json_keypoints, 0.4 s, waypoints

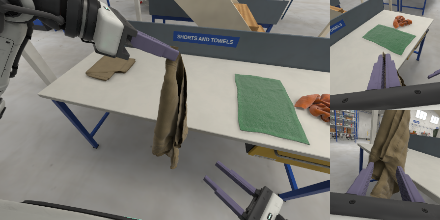R 300 -121 916, 63 78 -4, 78 -63 0, 54. L 457 45 1215, 49 -71 -50, -82 -57 0, 4. Base. Head 9 49. Camera 147 12 1365, 65 10 -75, 15 -99 0
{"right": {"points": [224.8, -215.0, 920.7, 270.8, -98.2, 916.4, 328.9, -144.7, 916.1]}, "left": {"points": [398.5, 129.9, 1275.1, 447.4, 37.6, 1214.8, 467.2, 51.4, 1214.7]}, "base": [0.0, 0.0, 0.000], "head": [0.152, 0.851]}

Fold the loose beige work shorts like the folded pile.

{"right": {"points": [234.3, -143.6, 942.1, 299.7, -37.1, 925.3, 349.8, -96.0, 924.8]}, "left": {"points": [398.0, 130.1, 1275.7, 448.8, 38.9, 1215.7, 465.3, 50.3, 1215.7]}, "base": [0.1, -0.1, 0.000]}
